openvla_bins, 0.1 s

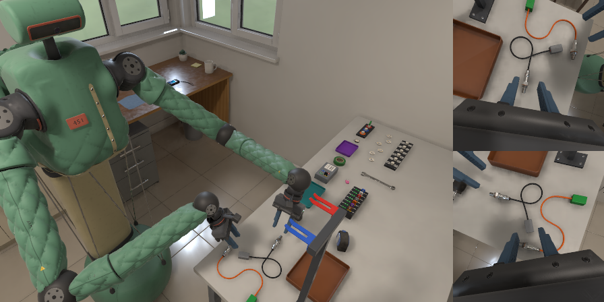R 34 333 1081, 49 73 48, -18 62 -76, 40. L 213 297 1127, -27 92 29, -81 -38 46, 38. Camera 1055, 0 -77 -63

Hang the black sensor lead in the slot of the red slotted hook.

129 133 131 128 128 128 93 127 134 131 128 128 128 88
